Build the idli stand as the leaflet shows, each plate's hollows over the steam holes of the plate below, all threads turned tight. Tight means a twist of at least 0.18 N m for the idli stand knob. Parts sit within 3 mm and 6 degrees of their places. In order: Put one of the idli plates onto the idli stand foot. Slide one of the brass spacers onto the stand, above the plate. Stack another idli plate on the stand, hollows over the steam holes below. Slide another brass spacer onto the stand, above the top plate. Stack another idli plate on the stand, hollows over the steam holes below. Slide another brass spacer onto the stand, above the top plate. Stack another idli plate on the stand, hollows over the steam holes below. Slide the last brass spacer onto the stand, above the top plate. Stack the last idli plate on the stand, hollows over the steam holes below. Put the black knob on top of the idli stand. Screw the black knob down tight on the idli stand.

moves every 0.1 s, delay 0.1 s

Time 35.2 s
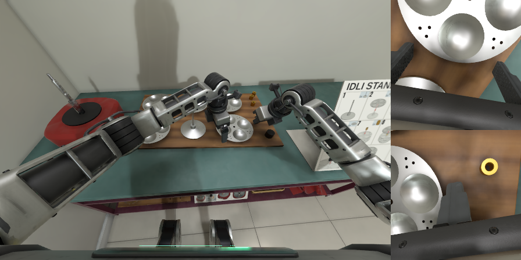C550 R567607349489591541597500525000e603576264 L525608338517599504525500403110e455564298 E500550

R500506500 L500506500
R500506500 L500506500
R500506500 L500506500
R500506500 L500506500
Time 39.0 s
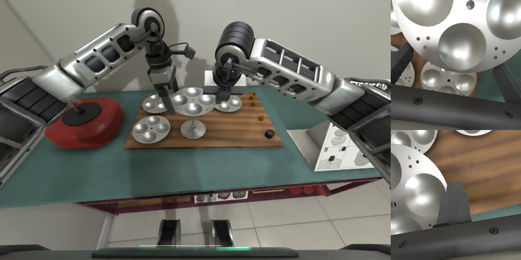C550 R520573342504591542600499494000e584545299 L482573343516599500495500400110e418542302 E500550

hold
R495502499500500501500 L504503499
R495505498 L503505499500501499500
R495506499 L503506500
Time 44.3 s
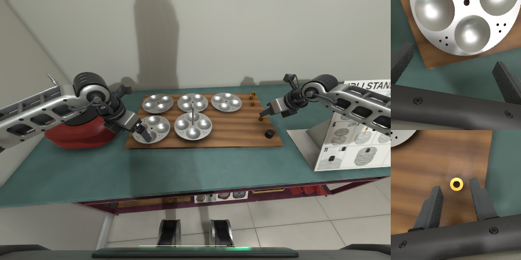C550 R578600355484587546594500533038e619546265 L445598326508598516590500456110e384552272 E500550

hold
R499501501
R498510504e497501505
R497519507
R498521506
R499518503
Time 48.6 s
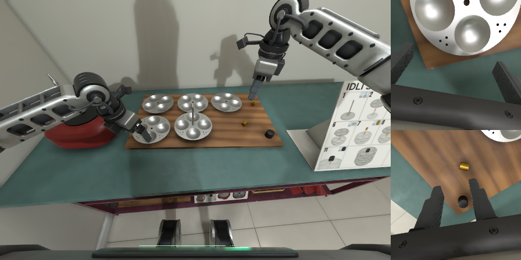C550 R550568347500600500533500594036e596530294 L445598325508598516590500456110e384552272 E500550

R504495499497486490500e491481505
R504497499498486490500e491482505
R503499499498485490500e492485504
R503502499499485489500e492484503
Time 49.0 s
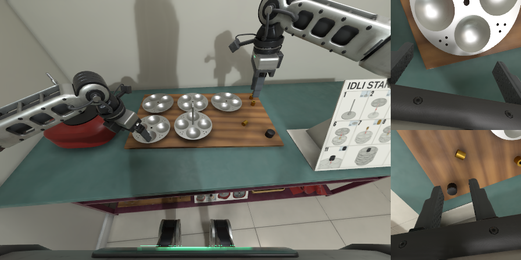C550 R552567346515599498512500599036e593523296 L445598326508598516590500456110e384552272 E500550

R503506500500486489500e493486502
R504509501500486490500e495489501
R504511501501485490500e495493502
R503515500502485489500
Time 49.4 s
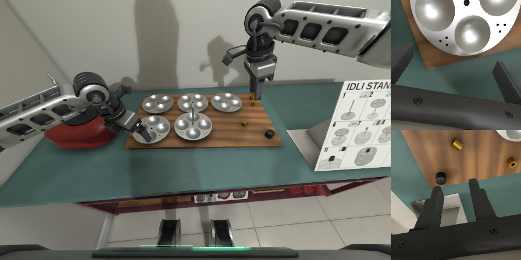C550 R554571346531595503490500599036e590518296 L445598326508598516590500456110e384552272 E500550

R503517501502486489500
R503519501502486490500
R503521501503485490500
R502524501504485490500
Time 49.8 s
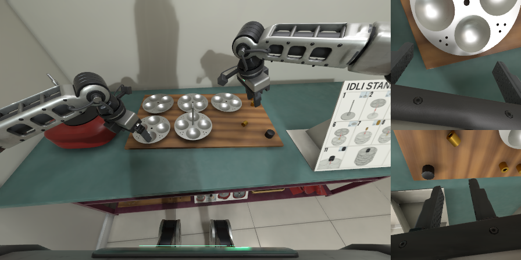C550 R555579347544589514468500595036e589520297 L445598325508598516590500456110e384552272 E500550

R502526502504486491500
R502527503504486491500
R501527503505485491500
R501526502506486491500
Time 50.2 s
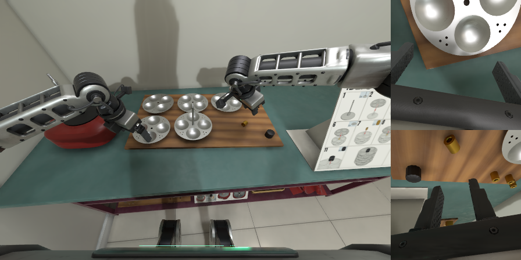C550 R556590348551581530448500586036e588524298 L445598326508598516590500456110e384552272 E500550

R502525502506487492500
R501521502505489494500
R500514501504492496500
R500507500502495498500
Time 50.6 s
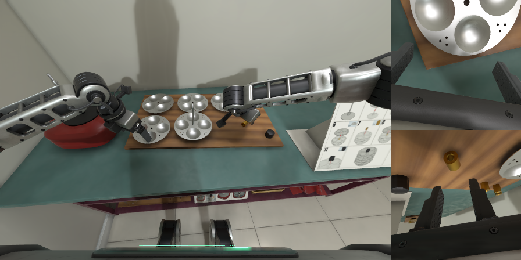C550 R556599348552573545435500576036e588528299 L445598326508598516590500456110e384552272 E500550

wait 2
R500500500
R500501500
R500508501500501500500
R500517501
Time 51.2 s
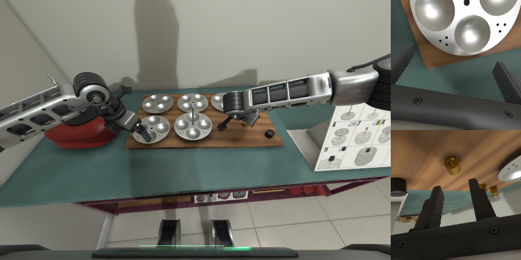C550 R556600349552572546434500575036e587529299 L445598326508598516590500456110e384552272 E500550

R499521501
R499519501
R500512500
hold
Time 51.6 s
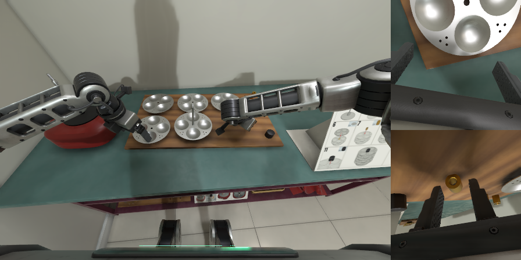C550 R556608349552572545434500575036e585533300 L445598325508598516590500456110e384552272 E500550

R500501500
hold
R500500500500500500464
hold
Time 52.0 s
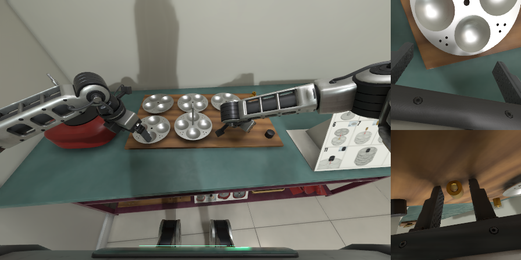C550 R556609349552572546434500575018e585534300 L445598326508598516590500456110e384552272 E500550

hold
hold
R500499500
R498489499499501500500
R497478498498503502500
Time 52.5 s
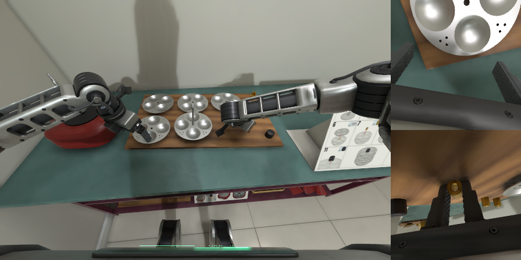C550 R556607349552572545435500576018e585533300 L445598325508598516590500456110e384552272 E500550

R493477497496507505500
R489485494493510509500
R485492494492512511500
R485496494493513511500
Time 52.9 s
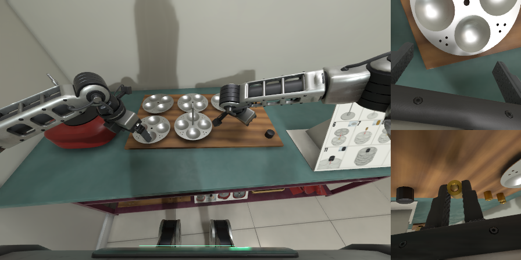C550 R551600347548582531445500584018e586530300 L445598326508598516590500456110e384552272 E500550

R485498493494512511500
R485498493494512511500
R485497494494512512500
R484496495495512513500
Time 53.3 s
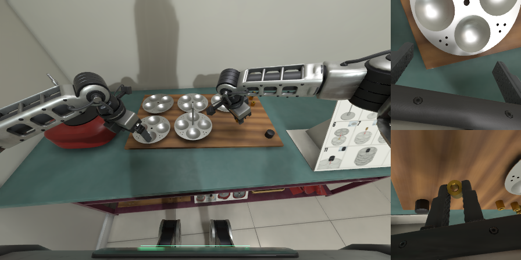C550 R545599344538591515462500592018e584531300 L445598326508598516590500456110e384552272 E500550

R485495495496513513500
R484494494496513513500
R484493495496512513500
R484492495497512513500
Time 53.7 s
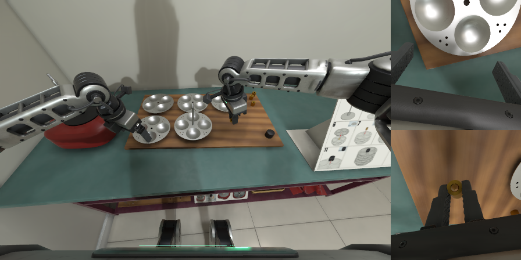C550 R538596342521598504480500598018e586532300 L445598326508598516590500456110e384552272 E500550

R484492495498512513500
R484491496499512513500
R483490497499512513500
R483490497500513513500
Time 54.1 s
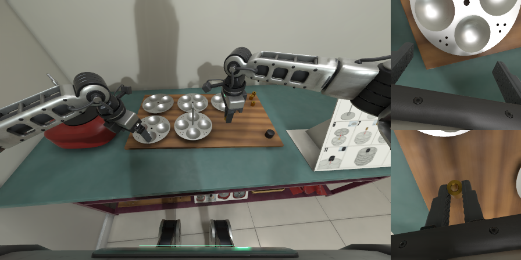C550 R530592340502600500498500600018e588533298 L445598326508598516590500456110e384552272 E500550

R484490496500513513500
R484489497501512514500
R483488497502512514500
R483488497502512513500
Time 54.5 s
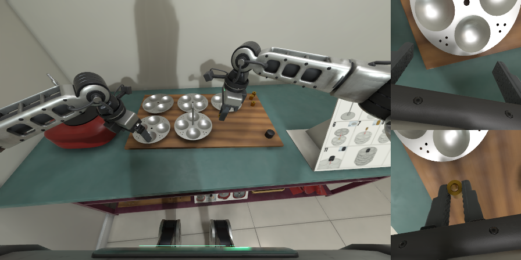C550 R523587339482598503517500598018e593534296 L445598326508598516590500456110e384552272 E500550

R484488498503512513500
R484488499503512513500
R484488499504512513500
R484487499505513513500
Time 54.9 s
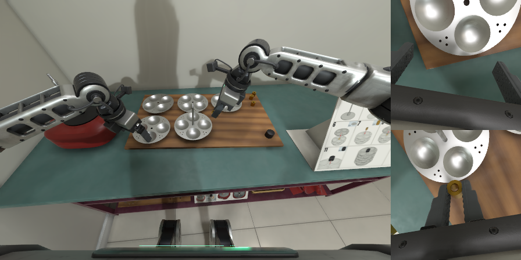C550 R516582338465593513535500594018e597536293 L445598325508598516590500456110e384552272 E500550

R485487499505513512500
R485487499506512512500e508500494
R485487499507512512500
R486487499507512511500
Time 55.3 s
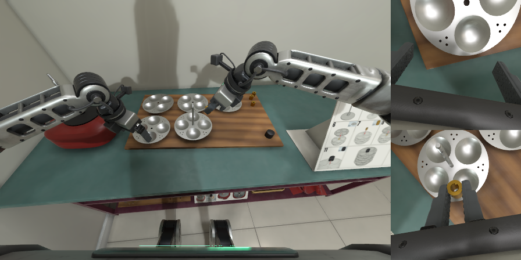C550 R510577338453583529552500585018e600537290 L445598326508598516590500456110e384552272 E500550

R486487500507512511500
R486487500507512510500
R489490500506510508500
R492492500505507506500
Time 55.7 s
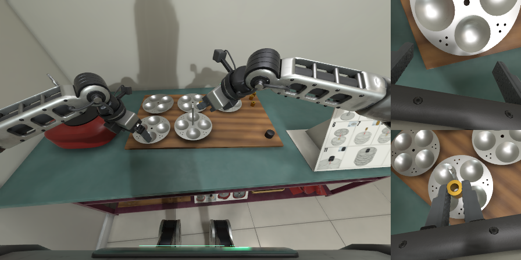C550 R504572338448572546566500575018e601539290 L445598326508598516590500456110e384552272 E500550

R496496500
R499498500501501501500
R500500500
hold
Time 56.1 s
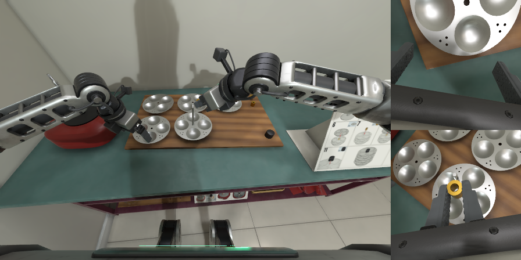C550 R503571338447569549568500573018e600540290 L445598326508598516590500456110e384552272 E500550

hold
R496500504
R491501508
R488501510
R489500510
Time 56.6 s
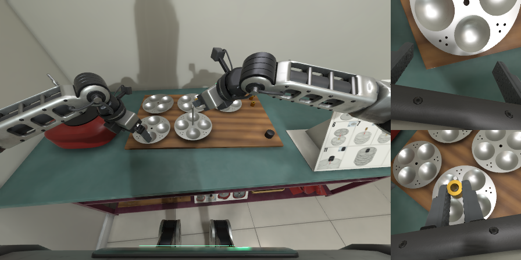C550 R500571340448570549568500573018e597540292 L445598326508598516590500456110e384552272 E500550

R492500508
R495502504
R498503502
R500503500
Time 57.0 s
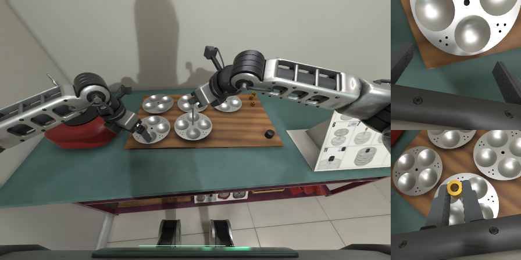C550 R497571343448570549568500573018e595541294 L445598326508598516590500456110e384552272 E500550

R500504500
R500505500
R500505500
R500505500
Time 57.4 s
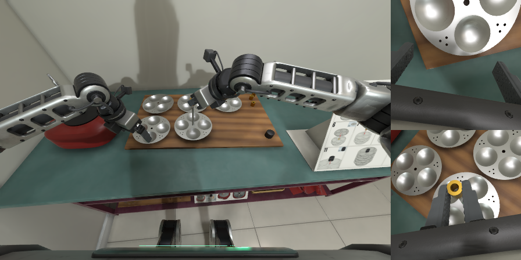C550 R497573343448570549568500573018e595542294 L445598326508598516590500456110e384552272 E500550

R500504500
hold
hold
hold
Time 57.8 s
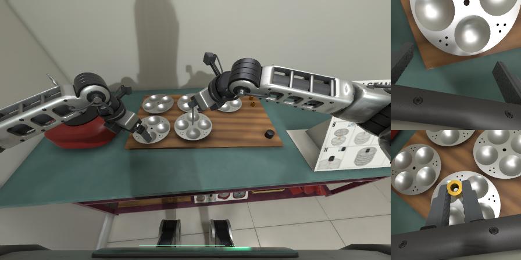C550 R497575343448569549568500573018e595543293 L445598326508598516590500456110e384552272 E500550

R500513500e501504499
R500528500e501512497
R501538500e500519495
R500540500e499520495
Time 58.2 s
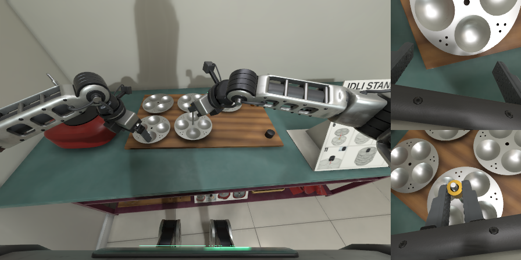C550 R497584343448570549568500573018e595547292 L445598325508598516590500456110e384552272 E500550

R500538499e498519495
R500533500e498517495
R500524500e498512496
R500517500
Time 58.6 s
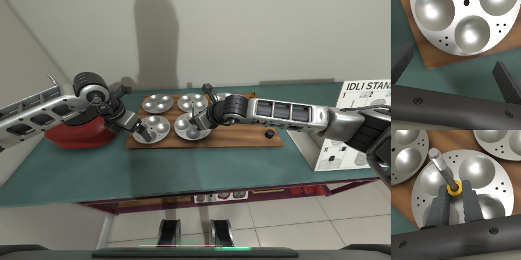C550 R497599343447569549568500573018e593554290 L445598326508598516590500456110e384552272 E500550

R500508499
hold
R501502500
hold
R500500500500500500500
hold
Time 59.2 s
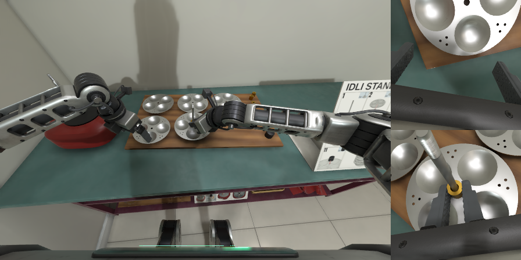C550 R497600343447569550568500573018e593555290 L445598325508598516590500456110e384552272 E500550

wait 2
R500500500500500500518 L500501500
R501499499 L500502499
R506491494499500499500 L500503499
R510480491498500499500 L500503499
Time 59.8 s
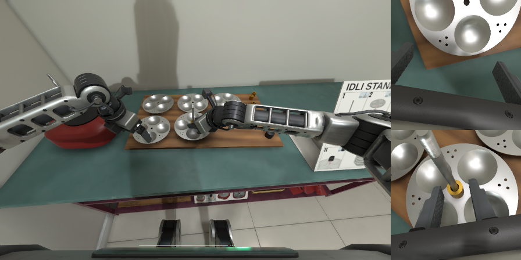C550 R498600342447569549568500573036e595554290 L445598325508598516590500456110e384553272 E500550

R499470498497499497500 L500504500
R484467509495497495500 L500505500
R471470519494496493500 L499505500
R465477524493496492464 L500504500
